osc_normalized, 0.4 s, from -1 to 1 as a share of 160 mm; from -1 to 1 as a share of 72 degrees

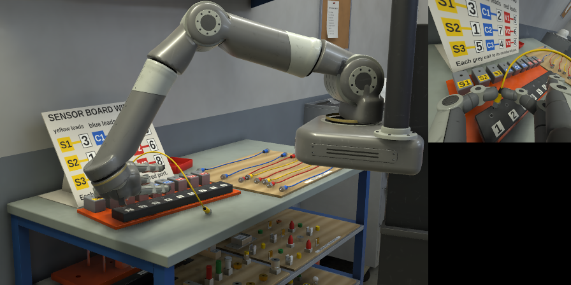R 628 146 84, 37 -84 -41, -84 -49 24, 4, tips 0 -15 158, 30 105 172, 0 13 160, -30 108 171. Base. Camera -159 1385 506, 38 -90 -20, -92 -39 1

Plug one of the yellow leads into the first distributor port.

[-0.026, 0.044, -0.070, 0.000, 0.000, 0.000, 1.00, 0.000, 0.000, 0.000, 0.000, 0.000, 0.000, 0.000, 0.000, 0.000, 0.000, 0.000, 0.000, 0.000, 0.000, 0.000]
